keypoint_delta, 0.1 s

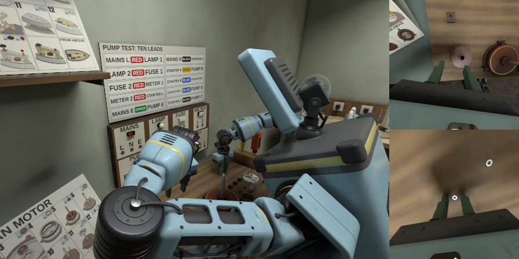R 162 621 1053, 2 100 0, 84 -1 55, 28. L -58 431 610, -14 97 21, 84 0 54, 45. Base. Camera 651, 0 33 94, 100 -1 0

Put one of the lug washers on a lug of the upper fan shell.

R500501500513499509486500491 L500500500
